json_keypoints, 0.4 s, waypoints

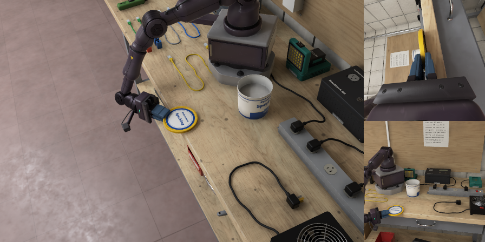R 321 -175 6, 21 98 0, 0 0 -100, 8. Camera 1055 271 908, -60 -31 -74, -37 92 -9
{"arm": {"points": [296.0, -292.7, 6.5, 321.0, -175.2, 20.3, 321.0, -175.3, -8.1]}}

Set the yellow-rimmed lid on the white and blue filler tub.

{"arm": {"points": [292.3, -283.4, 56.6, 317.3, -166.0, 66.1, 317.3, -166.0, 46.1]}}
